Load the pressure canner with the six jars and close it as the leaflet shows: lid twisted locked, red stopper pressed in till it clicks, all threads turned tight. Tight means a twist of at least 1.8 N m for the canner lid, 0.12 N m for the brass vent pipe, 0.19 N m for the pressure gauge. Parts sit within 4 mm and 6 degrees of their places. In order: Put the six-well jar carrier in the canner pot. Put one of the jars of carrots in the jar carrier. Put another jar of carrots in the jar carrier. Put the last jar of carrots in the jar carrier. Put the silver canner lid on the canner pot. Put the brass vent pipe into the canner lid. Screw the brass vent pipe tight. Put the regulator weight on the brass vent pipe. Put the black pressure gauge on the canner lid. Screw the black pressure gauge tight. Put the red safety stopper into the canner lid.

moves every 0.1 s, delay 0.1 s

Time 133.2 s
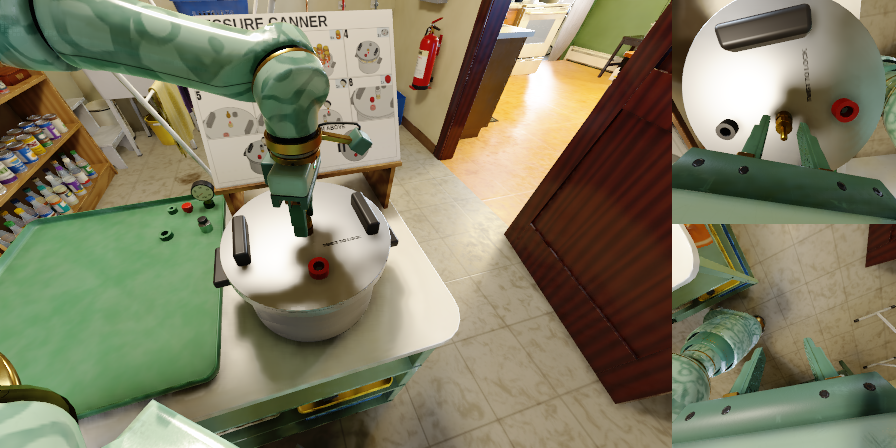C546 R606574258500600500600500509054e629536191 L484578323500600500508500400039e414508313 E521546

L499499499501445500500
L500500499501446500500
L500500500500445499500
L499500500500446499500e499502500
L499499500500446500500
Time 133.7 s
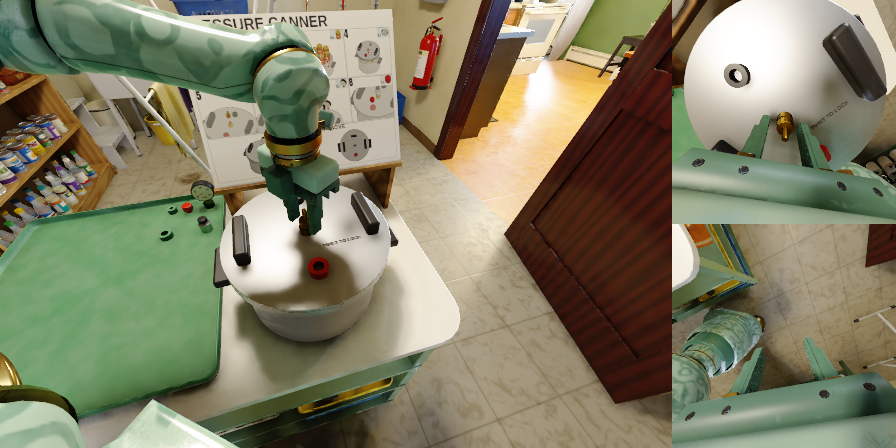C546 R606573258500600500600500509054e629536191 L484577323500600501589500454039e413508313 E521546

L500499499500446500500
L500500499500445500500
L500500500500451500500
L500499500500470500500
L500499499500490500500
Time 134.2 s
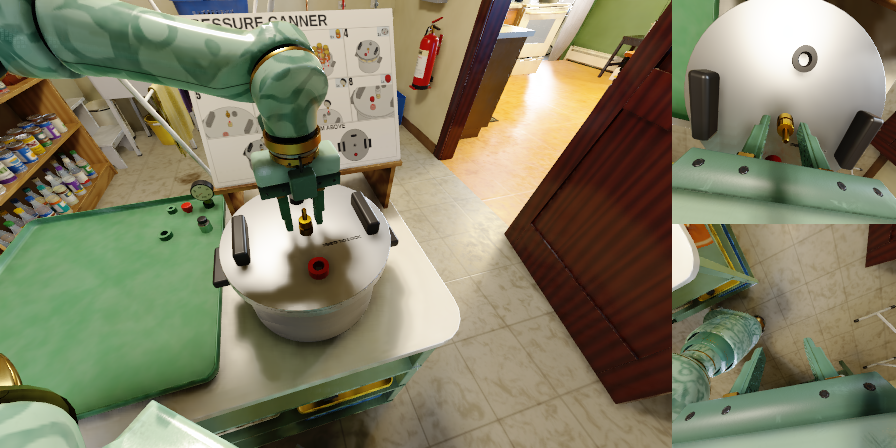C546 R606573258500600500600500509054e629536190 L484577323500600501590500544039e413510314 E521546

hold
hold
L499500500500500500462
hold
hold
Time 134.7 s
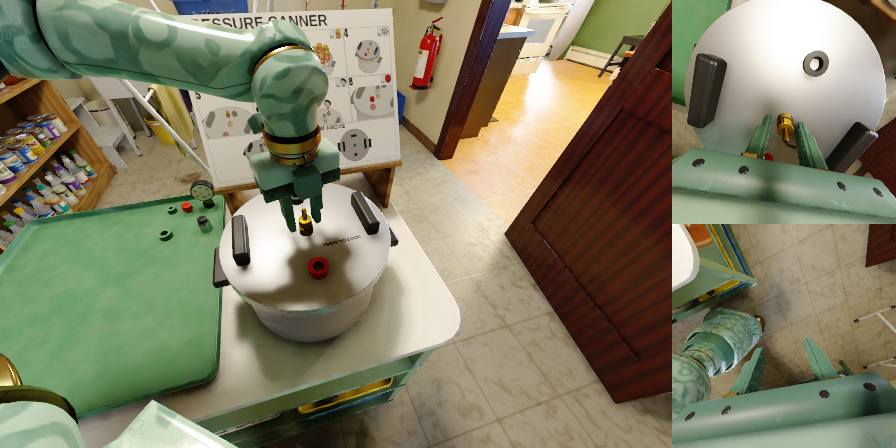C546 R606573258500600500600500509054e629536190 L484577323500600501588499547021e413510314 E521546

hold
L499500499500506501500e502496499
L499500499500525501500
L498500499500544500500
L498500498500552501500
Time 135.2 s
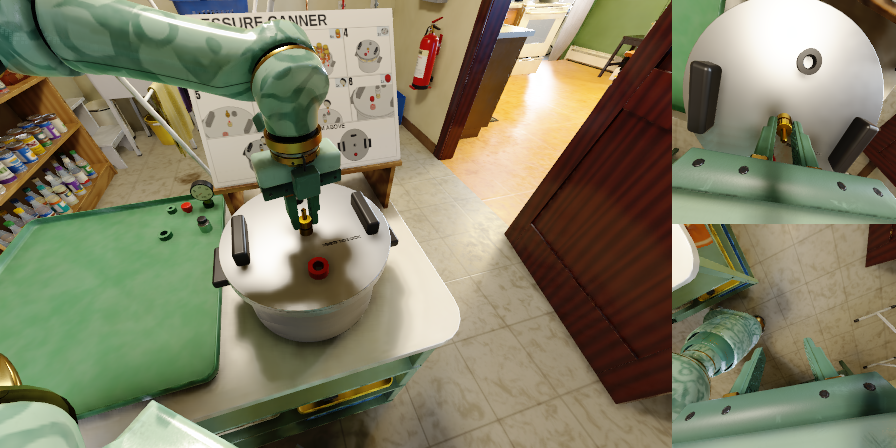C546 R606573258500600500600500509054e629536190 L485577323500600501597499525021e413509314 E521546

L498500498500554501500
L498500498500555501500e502494498
L497500498500555501500
L497500498500554501500
L497500499500555501500
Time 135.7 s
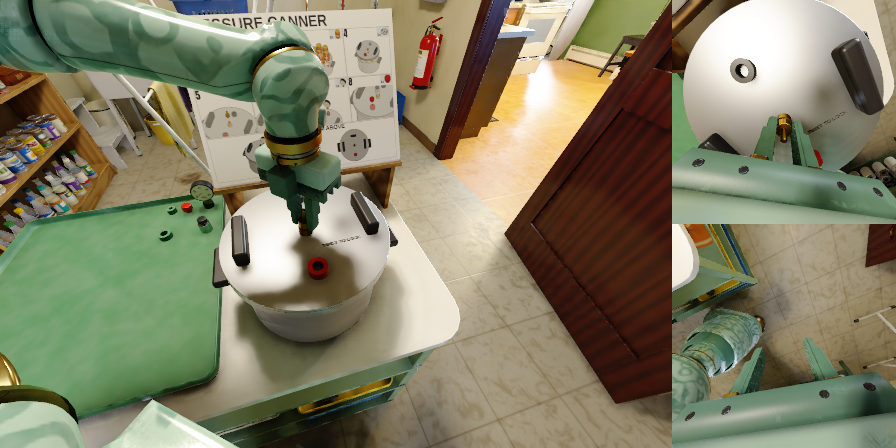C546 R606573258500600500600500509054e629536190 L485577323501600501574500433021e413508313 E521546

L497500499500555501500
L497500499500554501500
L496500499500554501500e500496498
L496500500501555501500e501494497
L496500500501555501500
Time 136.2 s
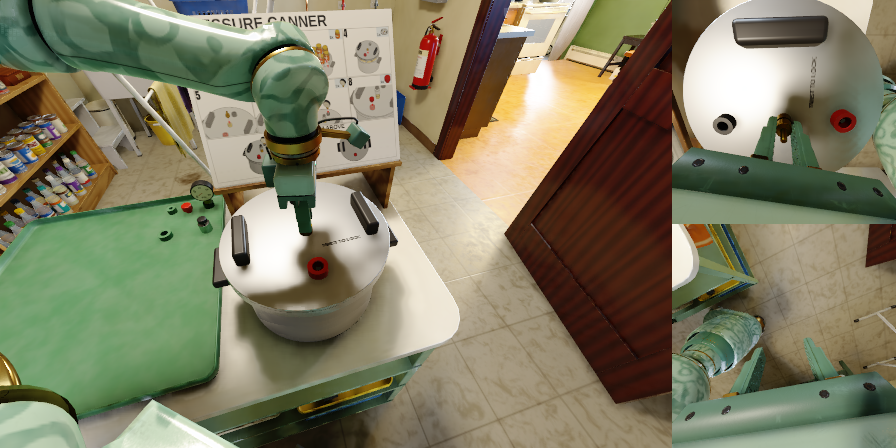C546 R606573258500600500600500509054e629536191 L485577322501600500483500401021e413506313 E521546

L496499500501554501500
L496499500501554501500
L497499501501555501500
L497499501501555501500
L497499501501555501500e501495498
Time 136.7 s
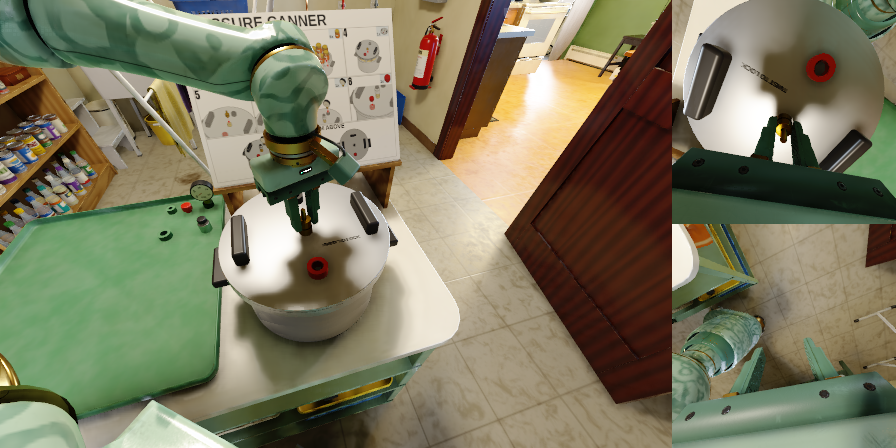C546 R606573258500600500600500509054e629536191 L485577322501600500408500461021e414506313 E521546

L497499501501554501500
L497499501501555500500
L498499501501555500500
L498499501501549500500
L498499501501529500500
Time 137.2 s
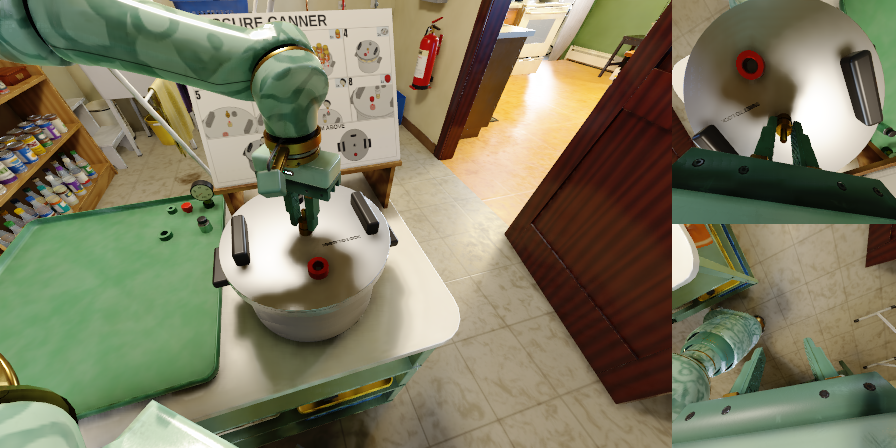C546 R606573258500600500600500509054e629536191 L484577322500600500417500556021e414505312 E521546

L499499501501511500500
hold
hold
L499500500500500500500
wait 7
L500500500500500500518
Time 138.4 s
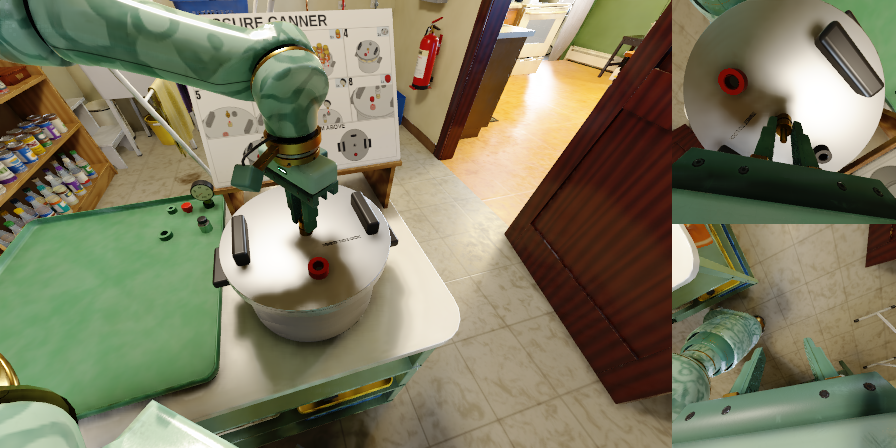C546 R606573258500600500600500509054e629536191 L484577322500600500428500569021e414506312 E521546

hold
hold
L499499500501485500500
L499499500501464500500
L499499500500451500500
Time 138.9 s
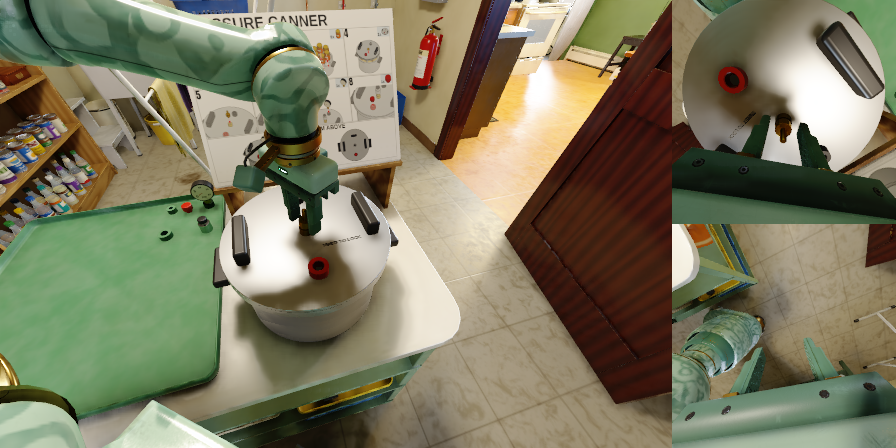C546 R606573258500600500600500509054e629536191 L484577322500600501418500557039e414506312 E521546

L500499500500447500500
L500499500500447500500
L500500499500447500500e499500500
L500500499500448500500
L500499500500448500500
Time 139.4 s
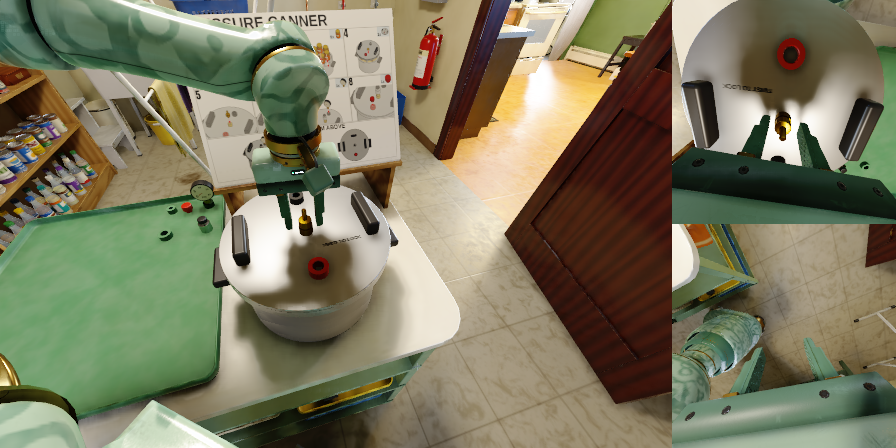C546 R606573258500600500600500509054e629536190 L484577322500600501407500464039e414506313 E521546

L499499500500447500500
L499500500501447499500
L500500499501447500500e499500500
L500500499500447500500
L500499500500447500500
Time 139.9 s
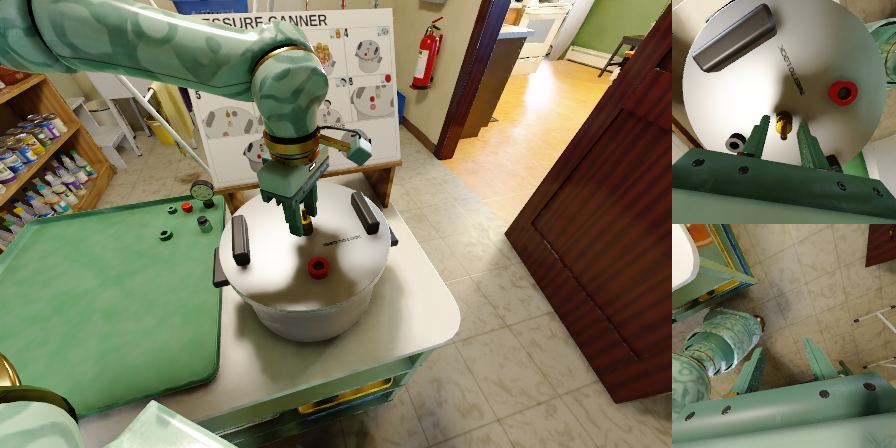C546 R606573258500600500600500509054e629536190 L484577322500600501477501403039e414508313 E521546

L499499500500447499500
L499500500500448499500e499501500
L500500499500448500500
L501499499500447500500
L500499500500447500500
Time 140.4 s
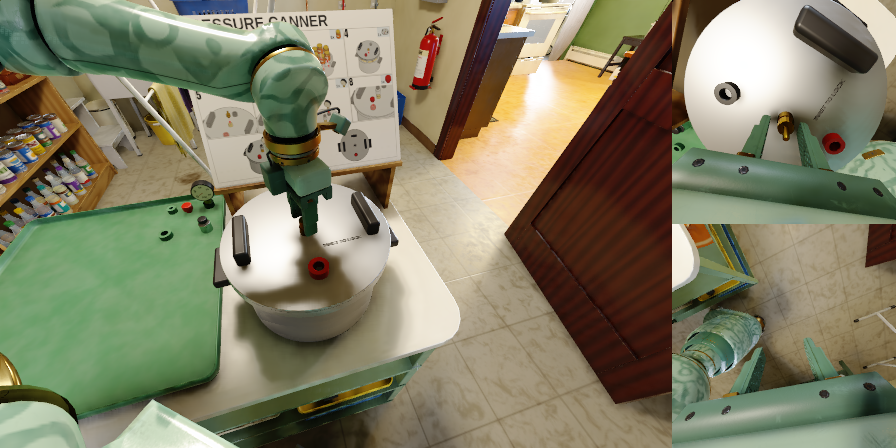C546 R606573258500600500600500509054e629536191 L484577323500600501568501427039e413509314 E521546

L499500500500447500500
L499500499500447500500
L500500499500448500500e500500500
L500499500500449500500
L500499500500463500500
